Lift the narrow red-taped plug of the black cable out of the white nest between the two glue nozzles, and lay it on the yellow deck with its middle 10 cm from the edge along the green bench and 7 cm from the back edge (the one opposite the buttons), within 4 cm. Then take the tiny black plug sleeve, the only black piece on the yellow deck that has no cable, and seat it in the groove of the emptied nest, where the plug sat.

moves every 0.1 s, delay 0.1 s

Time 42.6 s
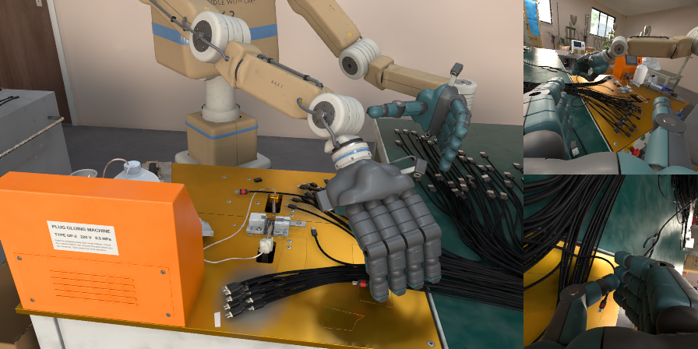C527 R553605373532571437510432428000t500502672i543517684m514517684r486517684l457517684e479534476 L584583468433507426427479565156t500597680i543407683m514407683r486407683l457407683e574567581

hold
hold
Ri500503499m500503499r500503499l500503499
hold
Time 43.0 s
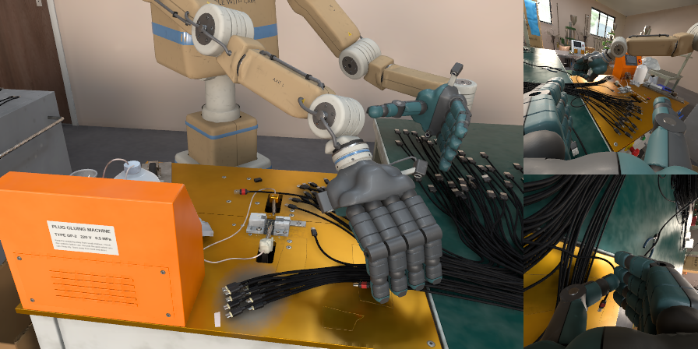C527 R553605373532571437510432428000t500502672i543517684m514517684r486517684l457517684e479534476 L584583468433507426427479565156t500597680i543407683m514407683r486407683l457407683e574567581

R494495507
Ri500503499m500503499r500503499l500503499
hold
Ri500503500m500503500r500503500l500503500
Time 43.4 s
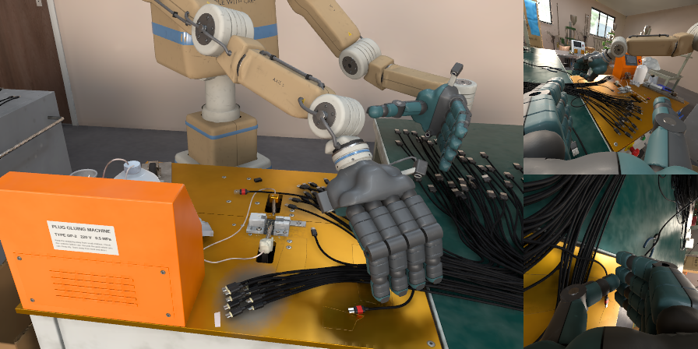C527 R553605373532571437510432428000t500503671i543520683m514520683r486520683l457520683e479534476 L584583468433507426427479565156t500597680i543407683m514407683r486407683l457407683e574567581

Ri500504500m500504500r500504500l500504500
Ri500504501m500504501r500504501l500504501
Ri500504500m500504500r500504500l500504500
Ri500504500m500504500r500504500l500504500
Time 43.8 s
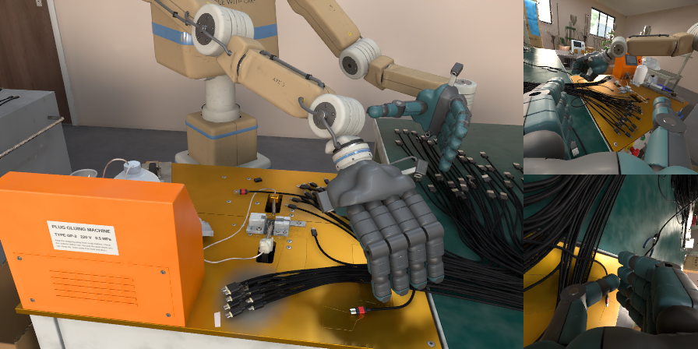C527 R553605373532571437510432428000t500503671i543524683m514524683r486524683l457524683e479534476 L584583468433507426427479565156t500597680i543407683m514407683r486407683l457407683e574567581

Ri500504500m500504500r500504500l500504500
Ri500505501m500505501r500505501l500505501
Ri500505501m500505501r500505501l500505501 L498497501
R493491507i500505500m500505500r500505500l500505500e495507501 L498493501e502490492
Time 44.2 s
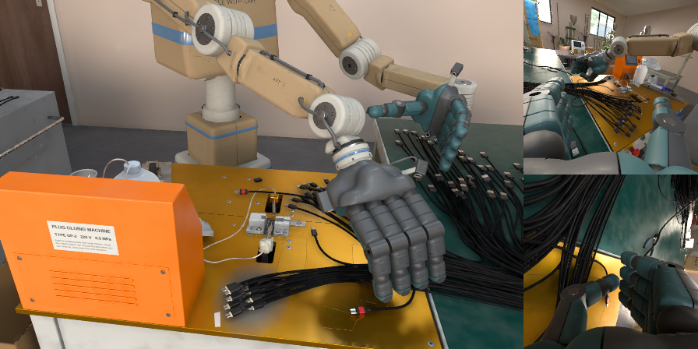C527 R553605373532571437510432428001t500503671i543529683m514529683r486529683l457529683e479534476 L584583468433507426427479565156t500597680i543407683m514407683r486407683l457407683e574567581

R493484507i500504500m500504500r500504500l500504500e494502502 L498487501e502483492
R493476507499500499500i500504500m500504500r500504500l500504500e497488501 L498480501e502476492
R495468506i500505500m500505500r500505500l500505500e500477501 L498475502e502471492
R495465506e500475500 L498472502e502470492
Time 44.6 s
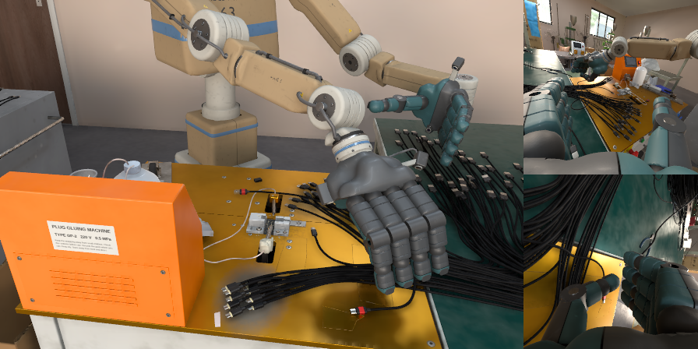C527 R553598373532571437510431428006t500503671i543534683m514534683r486534683l457534683e475534477 L584577468433507426427480565156t500597680i543407683m514407683r486407683l457407683e574561581

R495468505i500505500m500505500r500505500l500505500e502472499 L498475501e502472492
R495473504500500499500e504470499 L498478501e502472491
R496475504e505467499 L498479501e502472491
R496473504499500500500e506466499 L498478501e502471491
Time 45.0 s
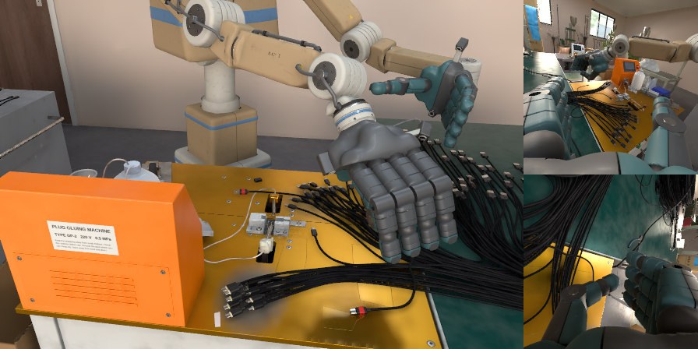C527 R552587374533570437509431428011t500503671i543539683m514539683r486539683l457539683e474526477 L584567468433507426427479565156t500597680i543407683m514407683r486407683l457407683e574552581

R496473504499500500500e506466499 L498478501e502471491
R496474505e506467499 L498478502e502472491
R496474505e505467498 L498477502e502472491
R495474505e505468498 L498478501e502472491
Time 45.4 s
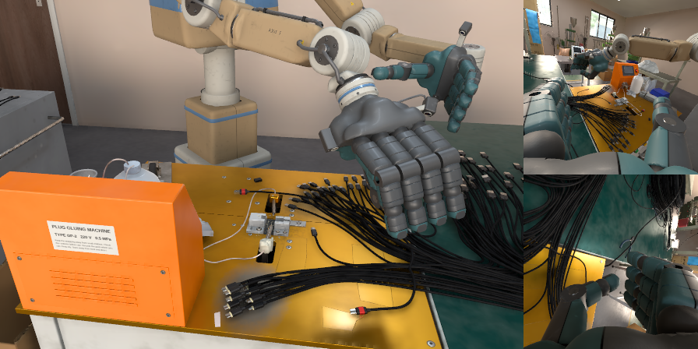C527 R553576373533570436509430429011t500503671i543539683m514539683r486539683l457539683e474517478 L584559469433507426427479565156t500597680i543407683m514407683r486407683l457407683e574543581

R495475505e505468498 L498478501e502471491
R495476504e506467498 L498478501e502471490
R496479504e507465498 L498481501e502472490
R496485505e509464498 L498487501e502474489
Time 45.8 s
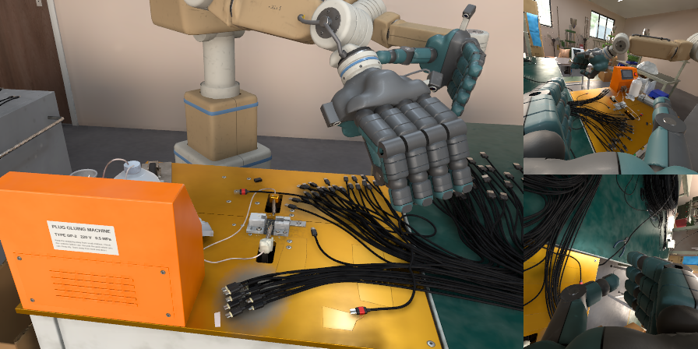C527 R553567373533569436509430429011t500503671i543540683m514540683r486540683l457540683e475507478 L584550468433507426427480565156t500597680i543407683m514407683r486407683l457407683e574534581

R495492506e508475499 Le502482490
Re505486499
hold
hold
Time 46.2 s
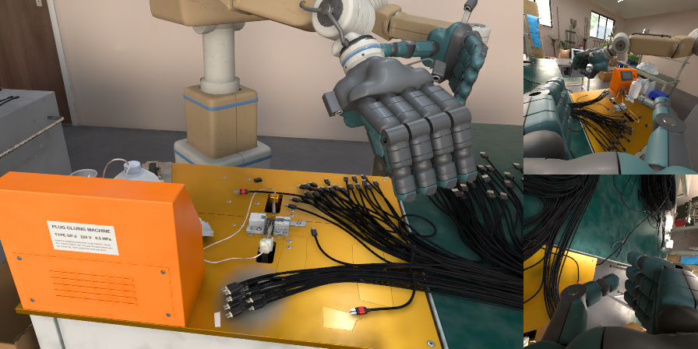C527 R553566373533570436509431429011t500503671i543540683m514540683r486540683l457540683e476503478 L584549468433507426427479565156t500597680i543407683m514407683r486407683l457407683e574531580

L498497502
R494495506499499501500
R492496509498494504500
R491498513497489509500
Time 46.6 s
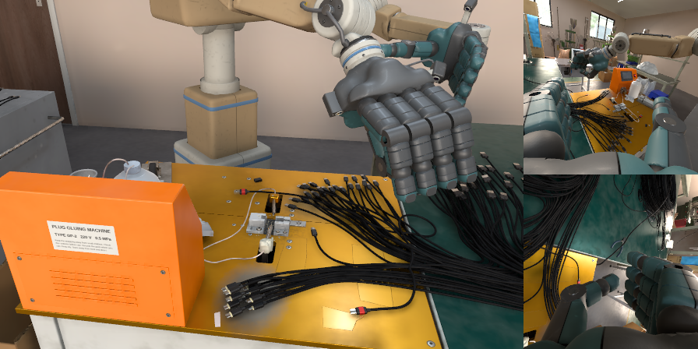C527 R553565373533570436511430430011t500503671i543540683m514540683r486540683l457540683e474506478 L584549468433507426427479565156t500597680i543407683m514407683r486407683l457407683e574532581

R489501515497486513500
R491501516497482516500
R490503519498480517500
R489502521498479518500
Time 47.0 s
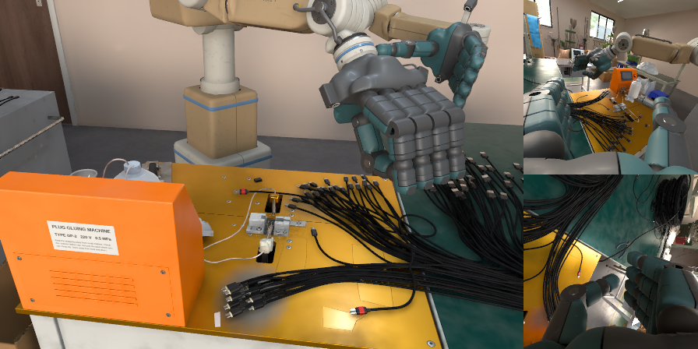C527 R550567379532574441541433439011t500503671i543540683m514540683r486540683l457540683e470514480 L584549468433507426427479565156t500597680i543407683m514407683r486407683l457407683e574532580

R488503523499478518500
R488504524501478518500
R488504525502477517500
R488504526502477516500
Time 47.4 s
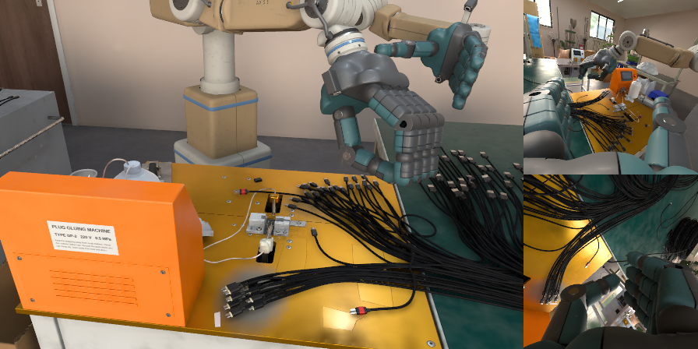C527 R546569388529582450574448458011t500503671i543540683m514540683r486540683l457540683e467519482 L584549468433507426427479565156t500597680i543407683m514407683r486407683l457407683e574531580

R487505528503477515500
R486506529503476515500
R486505529504475514500
R485506530505476514500
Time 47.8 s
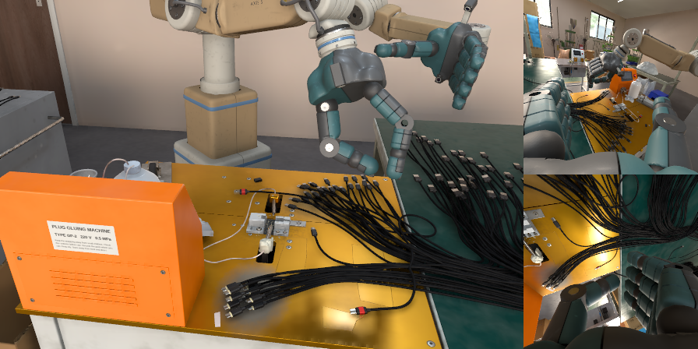C527 R541572400526589463594468488011t500503671i543540683m514540683r486540683l457540683e464524484 L584549468433507426427479565156t500597680i543407683m514407683r486407683l457407683e574531580

R485506530505475513500
R484508531506475512500
R483507531506475511500
R482507531507474510500
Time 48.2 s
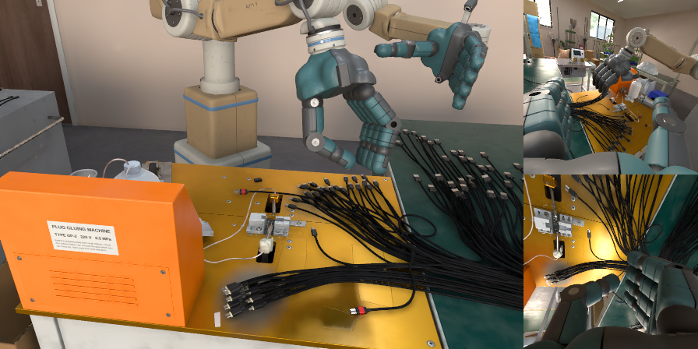C527 R535576412520595478596485522011t500503671i543540683m514540683r486540683l457540683e462528486 L584549468433507426427479565156t500597680i543407683m514407683r486407683l457407683e574531580

R482508531507474509500
R482509531508474508500
R481510531508474507500
R481510530508473506500
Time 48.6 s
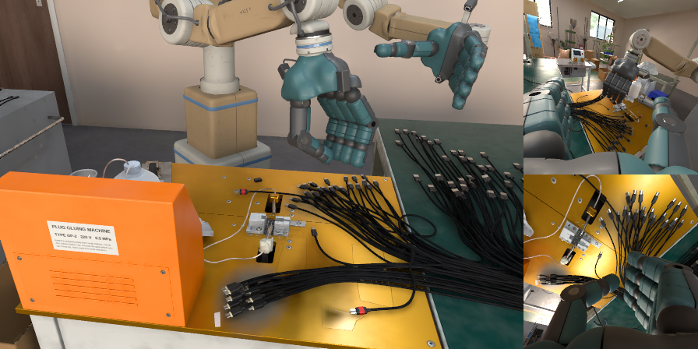C527 R528580426513599494582493557011t500503671i543540683m514540683r486540683l457540683e459532488 L584549468433507426427479565156t500597680i543407683m514407683r486407683l457407683e574531580

R480511530509474506500
R480512530510474505500
R479514530511474503500
R479515530511473501500
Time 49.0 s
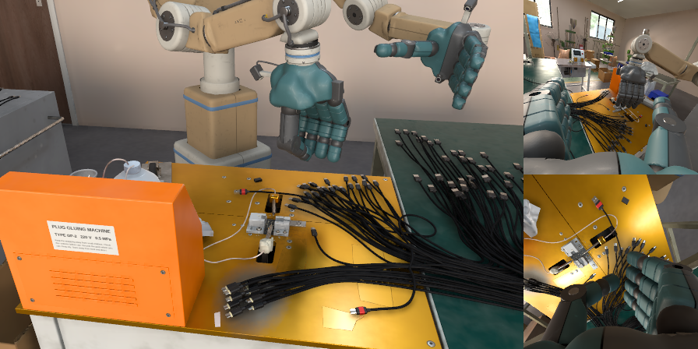C527 R520585439505599510554489583011t500503671i543540683m514540683r486540683l457540683e456535491 L584549468433507426427479565156t500597680i543407683m514407683r486407683l457407683e574531580

R479516528511474500500
R479518528511474499500
R478521529511474498500
R479523529511476497500
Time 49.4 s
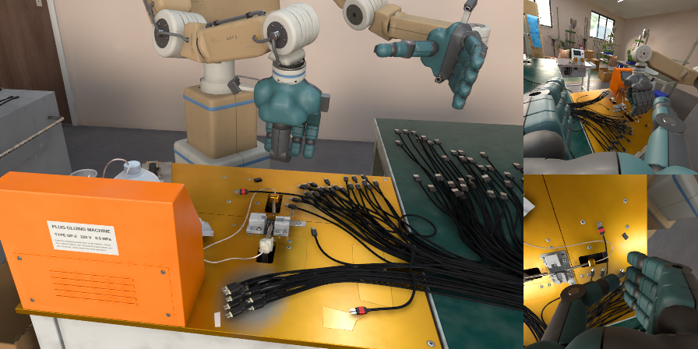C527 R511593451499597526518475595011t500503671i543540683m514540683r486540683l457540683e453540494 L584549468433507426427479565156t500597680i543407683m514407683r486407683l457407683e574531580

R481523526511479496500
R484522521509483496500
R490520513506489497500
R495517508503495498500
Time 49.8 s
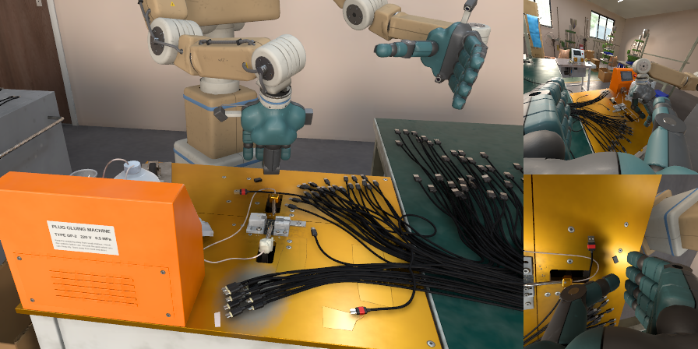C527 R504604461495592538489462592011t500503671i543540683m514540683r486540683l457540683e450543497 L584548468433507426427480565156t500597680i543407683m514407683r486407683l457407683e574531580

R498508503
R498501501500500500500
hold
R499498501
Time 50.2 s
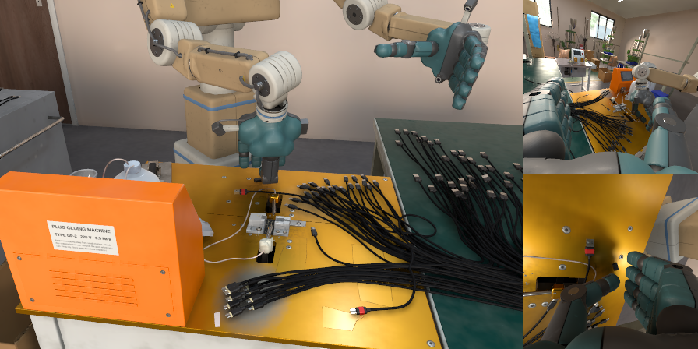C527 R503607462494592540486460591011t500503671i543540683m514540683r486540683l457540683e450543498 L584548468433507426427480565156t500597680i543407683m514407683r486407683l457407683e574531580

hold
hold
hold
R499498502
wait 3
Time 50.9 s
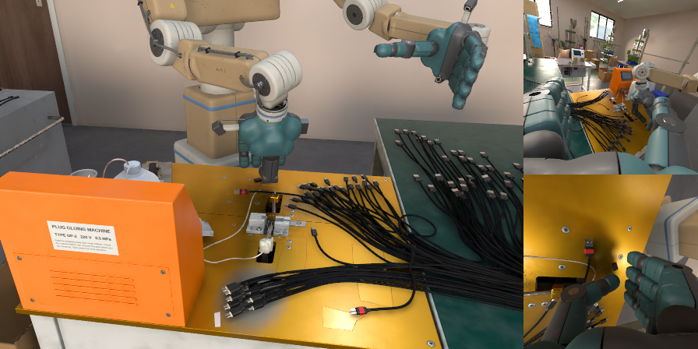C527 R503607462494592540486460591011t500503671i543540683m514540683r486540683l457540683e450543498 L584549468433507426427479565156t500597680i543407683m514407683r486407683l457407683e574531580

hold
R498500500500499500500
R496502500500498500500
R495504500
R495504501500499500500
R496503501
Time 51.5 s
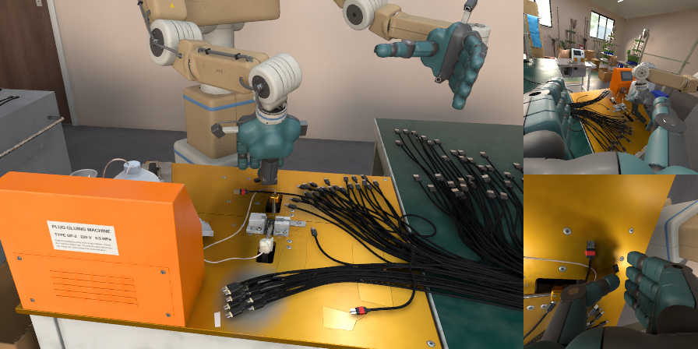C527 R502609462493592540484460590011t500503671i543540683m514540683r486540683l457540683e450544498 L584549468433507426427479565156t500597680i543407683m514407683r486407683l457407683e574531580

R498503500
R499504500
R499503501
R499502501
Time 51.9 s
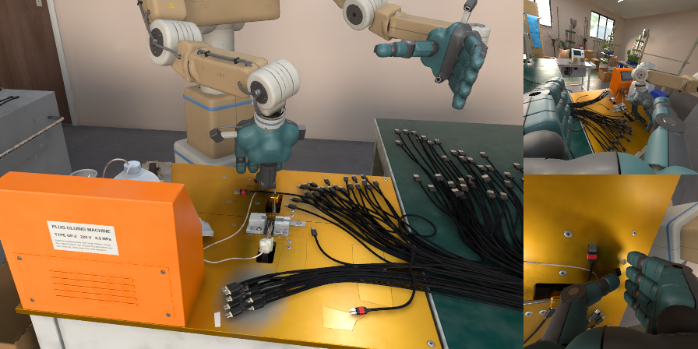C527 R502611462493591540484460590011t500503671i543540683m514540683r486540683l457540683e450543498 L584549468433507426427479565156t500597680i543407683m514407683r486407683l457407683e574531580

R499502501
R499502501
R499501502
R499500501
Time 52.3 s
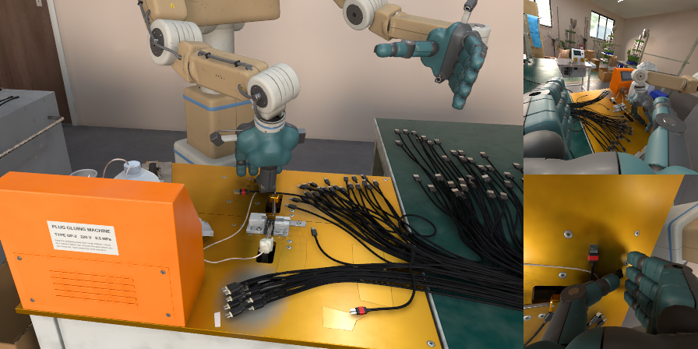C527 R502613462493592540484460590011t500503671i543540683m514540683r486540683l457540683e450543498 L584549468433507426427479565156t500597680i543407683m514407683r486407683l457407683e574531580

R499501501
R499501501
R499498501
hold
Rt500498501
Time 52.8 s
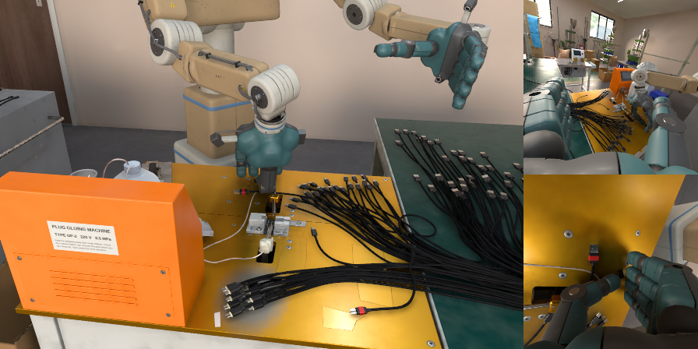C527 R502613462493592540484460590010t500504671i543540683m514540683r486540683l457540683e450543498 L584548468433507426427480565156t500597680i543407683m514407683r486407683l457407683e574531580

Rt500497502
hold
Rt500496502
R498499502
R498499503501499500500
R498500504
R498500504t500498501
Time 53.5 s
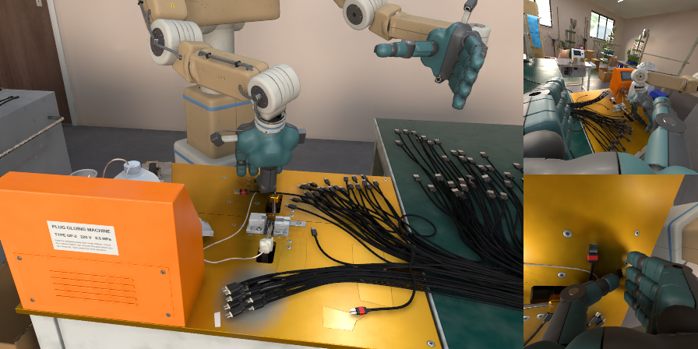C527 R502613462493591540483459590012t500502672i543540683m514540683r486540683l457540683e450543498 L584549468433507426427479565156t500597680i543407683m514407683r486407683l457407683e574531580

R497500505t500500501
R497500505t500501500
R498500504
R498500504t500501500
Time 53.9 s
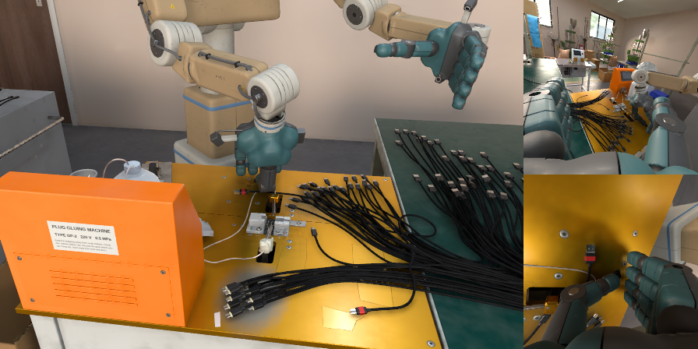C527 R502613463493591540483459590011t500503671i543540683m514540683r486540683l457540683e450544499 L584548468433507426427480565156t500597680i543407683m514407683r486407683l457407683e574531580

Rt500501500
R498499503
Rt500499500
R499499502t500498501
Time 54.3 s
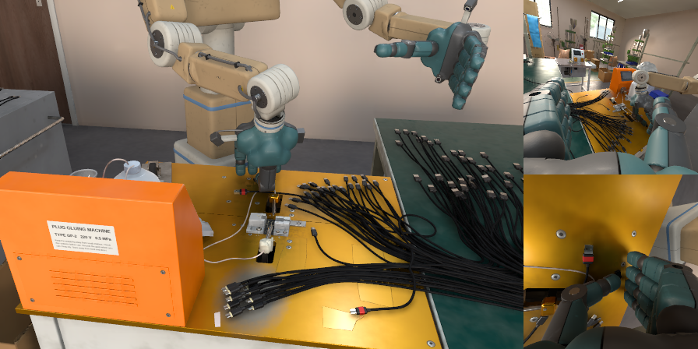C527 R501613464493591540483459590010t500504671i543540683m514540683r486540683l457540683e450544499 L584549468433507426427479565156t500597680i543407683m514407683r486407683l457407683e574531580

Rt500497501
Rt500496501
Rt500496502
Rt500498501i500498501m500498501r500498501l500498501
hold
Rt500498502
Ri500498501m500498501r500498501l500498501
Ri500497501m500497501r500497501l500497501
hold
Rt500498502i500496500m500496500r500496500l500496500
Ri500496500m500496500r500496500l500496500
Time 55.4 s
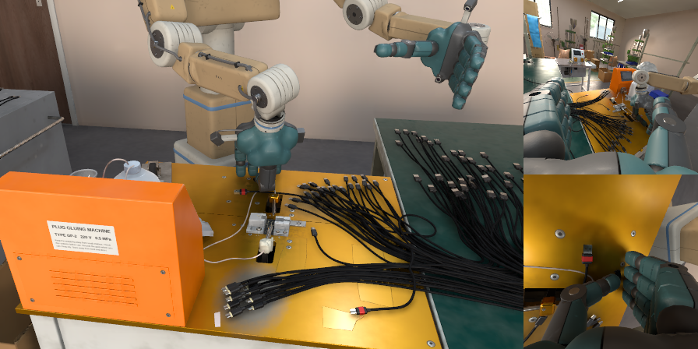C527 R501613464493591540483459590006t500503671i543535685m514535685r486535685l457535685e450544499 L584548468433507426427480565156t500597680i543407683m514407683r486407683l457407683e574531580

Ri500496499m500496499r500496499l500496499
Rt500497502i500496499m500496499r500496499l500496499
Ri500496500m500496500r500496500l500496500
Rt500496502
Ri500497500m500497500r500497500l500497500
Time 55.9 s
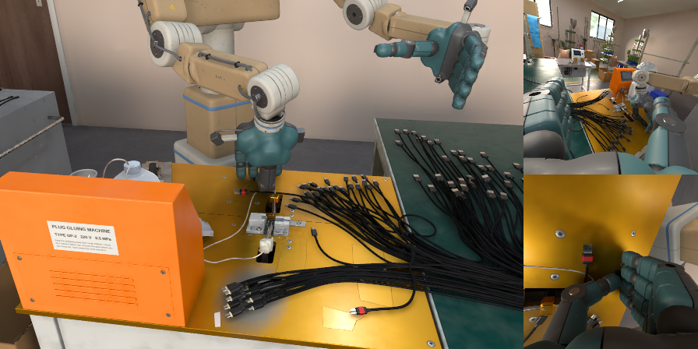C527 R501613464493591540483459590000t500504671i543529685m514529685r486529685l457529685e450544499 L584548468433507426427479565156t500597680i543407683m514407683r486407683l457407683e574531580

Rt500495502i500496499m500496499r500496499l500496499
Ri500496499m500496499r500496499l500496499
Ri500496499m500496499r500496499l500496499
hold
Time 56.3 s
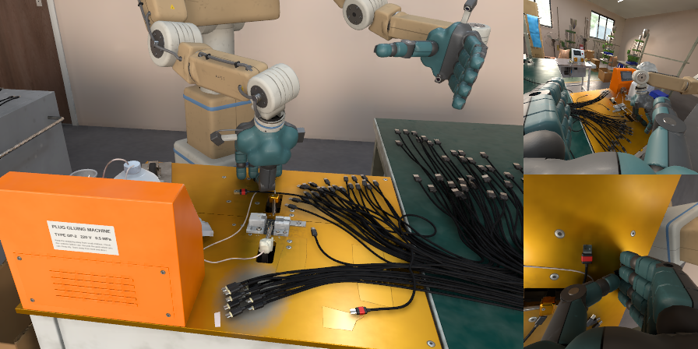C527 R501613464493591541483459590000t500502671i543526684m514526684r486526684l457526684e450544499 L584548469433507426427479565156t500597680i543407683m514407683r486407683l457407683e574531580

Rt500497501i500497500m500497500r500497500l500497500
Rt500498501
Rt500499501
R498499501t500500501i500497500m500497500r500497500l500497500
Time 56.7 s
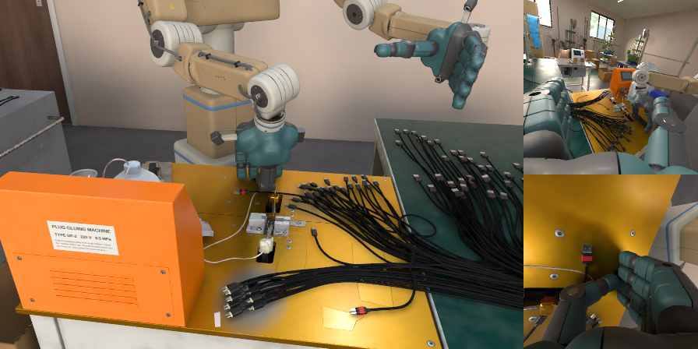C527 R502613464493591541483459590000t500502671i543525684m514525684r486525684l457525684e450544499 L584549468433507426427479565156t500597680i543407683m514407683r486407683l457407683e574531580

Rt500502501
R498498501t500503500i500496499m500496499r500496499l500496499
Rt500504500i500495499m500495499r500495499l500495499
R498498501t500505498i500494498m500494498r500494498l500494498
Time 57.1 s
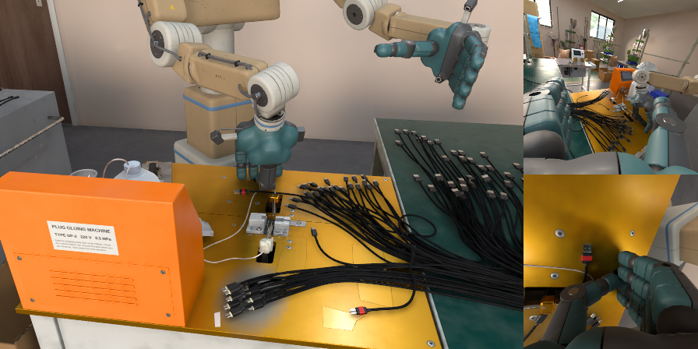C527 R501612464493591540483459590000t500502673i543524684m514524684r486524684l457524684e450545499 L584549468433507426427479565156t500597680i543407683m514407683r486407683l457407683e574531580

R498498501t500506496
R498498501t500506496i500494498m500494498r500494498l500494498
R499497501
R499496501
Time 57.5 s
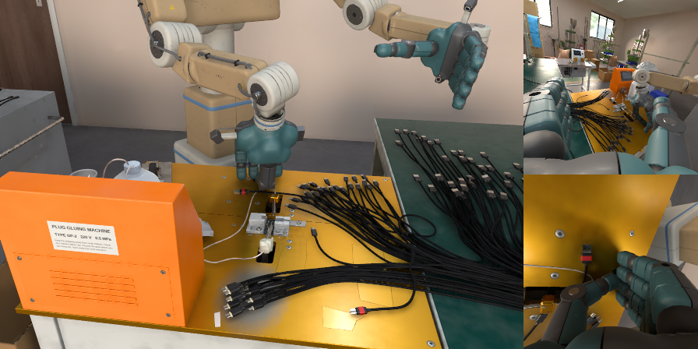C527 R501612464493591540483459590000t500501673i543521684m514522684r486521684l457521684e449545499 L584549468433507426427479565156t500597680i543407683m514407683r486407683l457407683e574531580

R499496501
R499496501
R499495501
R499494500
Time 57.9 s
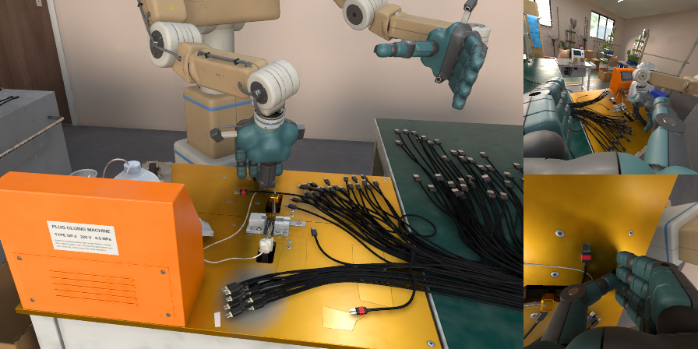C527 R501611464493591540483459590000t500500674i543521684m514521684r486521684l457521684e449545500 L584549468433507426427479565156t500597680i543407683m514407683r486407683l457407683e574531580

R498493500
R499491501
R499490501
R499489501
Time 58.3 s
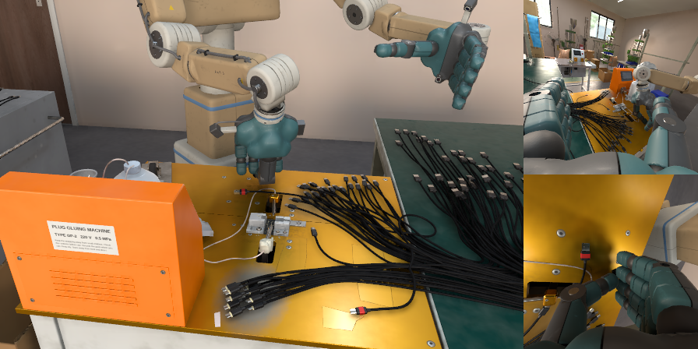C527 R501608464493591540483459590000t500500674i543521684m514521684r486521684l457521684e449545499 L584549468433507426427479565156t500597680i543407683m514407683r486407683l457407683e574531580

R499491501
R499494501
hold
hold
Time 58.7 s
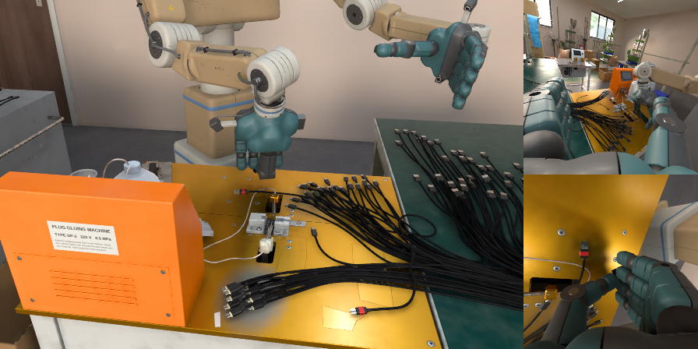C527 R501606464493591540483459590000t500500674i543521684m514521684r486521684l457521684e449545499 L584549468433507426427479565156t500597680i543407683m514407683r486407683l457407683e574531580

R500495495500503501500
R502491489499507502500
R504487483498511502500
R504485479497513502500
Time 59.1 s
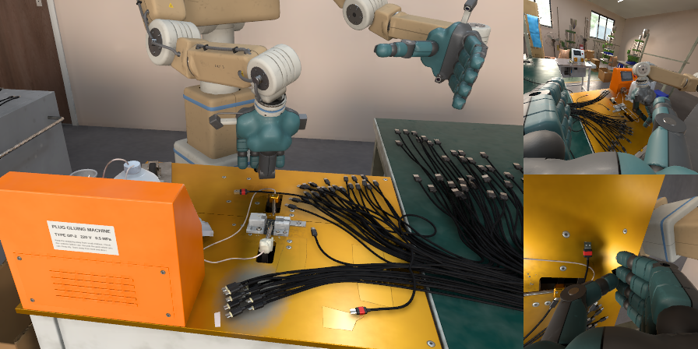C527 R503603460495592540493460591000t500500674i543521684m514521684r486521684l457521684e449542496 L584549468433507426427479565156t500597680i543407683m514407683r486407683l457407683e574531580

R504482475496515503500
R506479472496516503500
R507475468496516503500
R508470465497516502500
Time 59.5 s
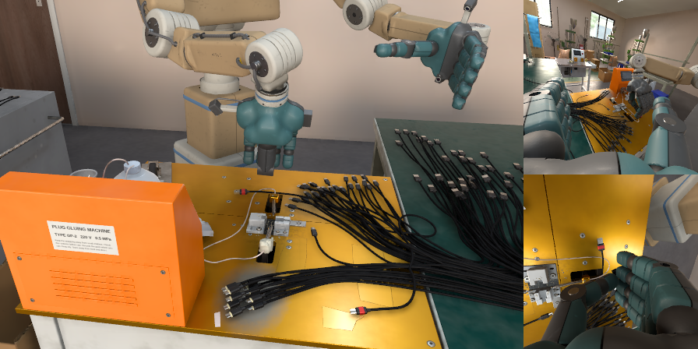C527 R505595447499593536516465592000t500500674i543521684m514521684r486521684l457521684e451535487 L584549468433507426427479565156t500597680i543407683m514407683r486407683l457407683e574531580

R508467463497515502500
R508466463497514502500
R509465464497513502500
R508465465496512503500
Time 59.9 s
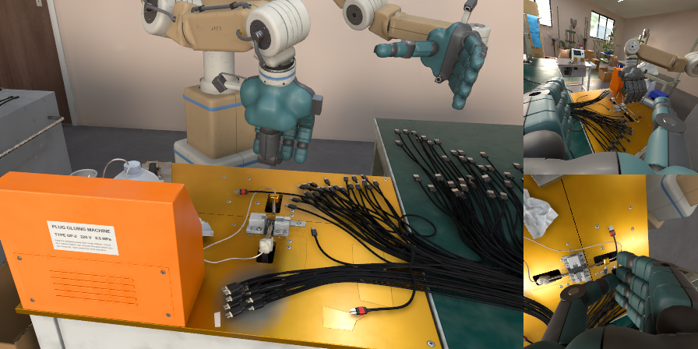C527 R509581431503595532537469588000t500500674i543521684m514521684r486521684l457521684e455521476 L584549468433507426427479565156t500597680i543407683m514407683r486407683l457407683e574531580

R507468468496511502500
R506471473497510502500
R504477479498509502500
R503482487498506501500
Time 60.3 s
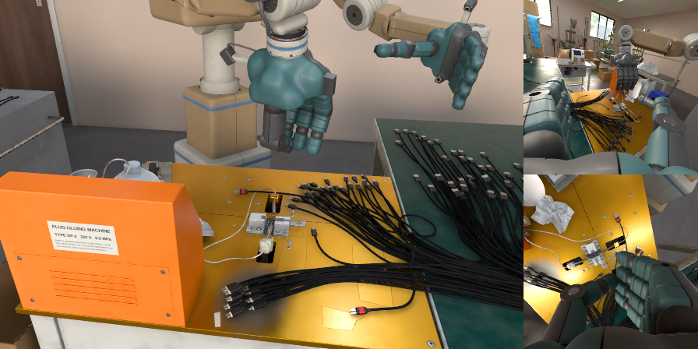C527 R513570417504596529551473582000t500500674i543521684m514521684r486521684l457521684e463501468 L584549468433507426426479565156t500597680i543407683m514407683r486407683l457407683e574532580

R500490496499503500500
R497494502
R495496506499500500500
hold
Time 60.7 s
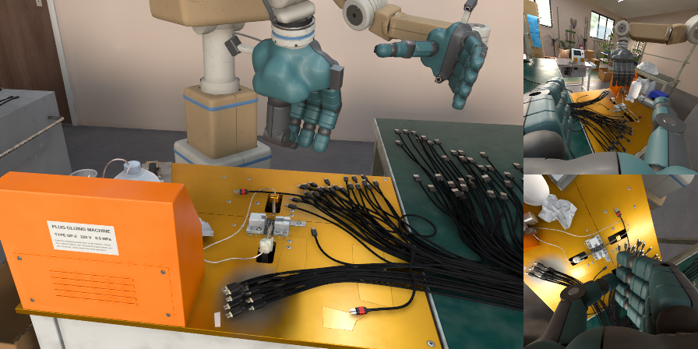C527 R514568414505596528553474581000t500500674i543521684m514521684r486521684l457521684e467491467 L584549468433507426427479565156t500597680i543407683m514407683r486407683l457407683e574532580

hold
hold
R495500509e502502501 L498501502e502496491
R495506509e502509501 L498508502e502502491
